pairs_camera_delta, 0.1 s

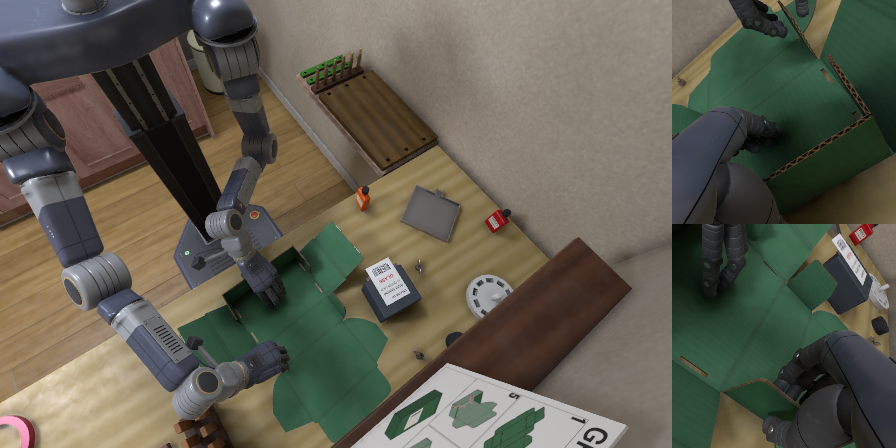R -170 341 820, 1 52 86, 77 -55 32, 20, tips 15 29 125, 21 64 125, 4 64 125, -13 65 122, -28 67 109. L -214 182 936, -5 46 89, -65 -69 32, 96, tips 15 7 123, 21 -105 124, 4 -105 126, -12 -105 122, -28 -104 103. Base. Camera 953, 7 -42 -90

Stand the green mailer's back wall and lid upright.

R: position x=+1 y=+5 z=+6 grip=-1 thumb thumb_x=+0 thumb_y=+0 thumb_z=-1 index index_x=+0 index_y=+0 index_z=+0 middle middle_x=+0 middle_y=-1 middle_z=+0 ring ring_x=+1 ring_y=-1 ring_z=+0 little little_x=+0 little_y=-1 little_z=+0 | L: position x=-4 y=+5 z=+25 rotation rx=+3.6 ry=-2.1 rz=+1.3 grip=-2 thumb thumb_x=+0 thumb_y=-1 thumb_z=+1 index index_x=+0 index_y=+0 index_z=+0 middle middle_x=+1 middle_y=+6 middle_z=+2 little little_x=+0 little_y=+0 little_z=+1
